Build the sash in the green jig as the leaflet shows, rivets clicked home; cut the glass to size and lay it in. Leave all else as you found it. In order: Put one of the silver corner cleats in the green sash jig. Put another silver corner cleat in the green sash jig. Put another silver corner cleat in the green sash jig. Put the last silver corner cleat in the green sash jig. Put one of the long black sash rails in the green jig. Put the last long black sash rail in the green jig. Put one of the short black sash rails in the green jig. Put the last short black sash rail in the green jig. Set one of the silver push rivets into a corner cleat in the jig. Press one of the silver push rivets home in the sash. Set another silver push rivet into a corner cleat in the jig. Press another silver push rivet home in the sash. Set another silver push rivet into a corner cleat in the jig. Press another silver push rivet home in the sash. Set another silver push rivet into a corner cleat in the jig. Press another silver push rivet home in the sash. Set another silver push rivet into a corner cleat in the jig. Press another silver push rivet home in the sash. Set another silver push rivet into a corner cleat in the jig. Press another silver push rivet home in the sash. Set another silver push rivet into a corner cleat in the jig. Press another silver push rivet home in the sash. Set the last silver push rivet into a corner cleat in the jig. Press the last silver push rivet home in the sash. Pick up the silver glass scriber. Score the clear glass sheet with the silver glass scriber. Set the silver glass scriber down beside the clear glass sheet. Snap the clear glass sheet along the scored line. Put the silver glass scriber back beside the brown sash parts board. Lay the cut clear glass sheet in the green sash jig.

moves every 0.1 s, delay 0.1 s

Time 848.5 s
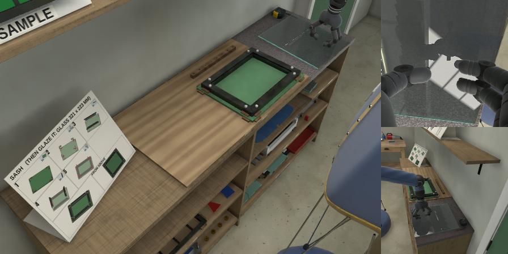C546 R665764659495600504572507431038t500469659i515529660m485530660e733639581

R467494529498501496500
R467498528499500498500
R473501523
R478501518501500499500
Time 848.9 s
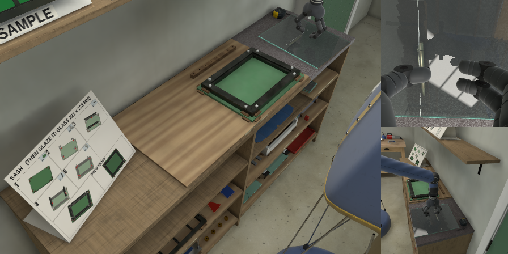C546 R652763671499600500572500430038t500469659i515529660m485530660e715637590

R486500512
R492499506
R497498502
Re489494504
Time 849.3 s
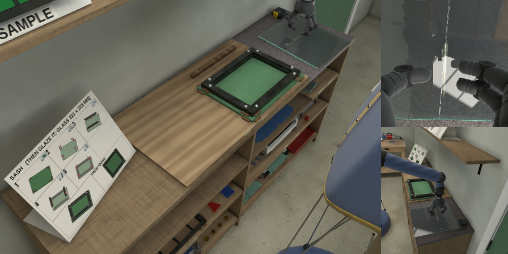C546 R644764677500600500572500430038t500469659i515529660m485530660e703637594

hold
hold
hold
hold
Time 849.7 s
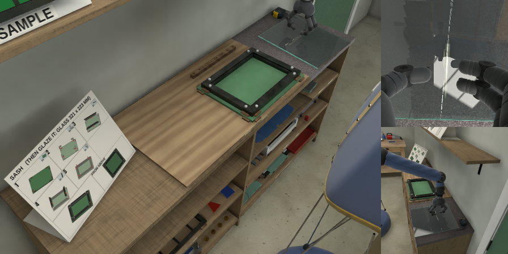C546 R644764678500600500572500430038t500469659i515529660m485530660e702635594

hold
R501498497
R502497497
R502497497
hold
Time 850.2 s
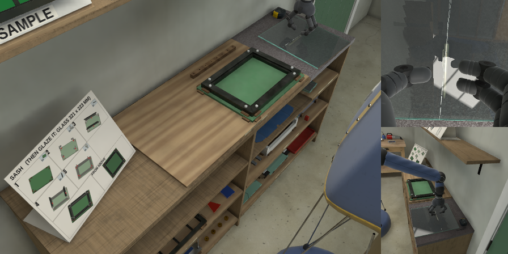C546 R645764677500600500572500430038t500469659i515529660m485530660e703635594

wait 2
Rt500495503i500505503m500505503
Rt500473512i500527512m500527512
Rt500443510i500560511m500560511
Rt500431499i500574499m500573499
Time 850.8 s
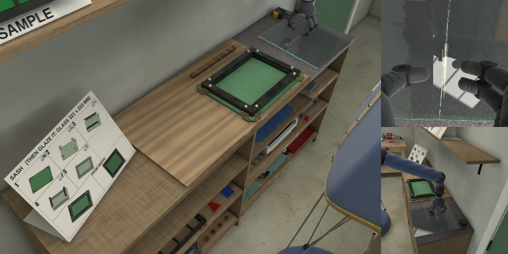C546 R645764677500600500572500430054t500461664i515537666m485538666e703635594

Rt500442487i500561487m500560487
Ri500533487
Ri500513492m500514492
Rt500494496m500505497
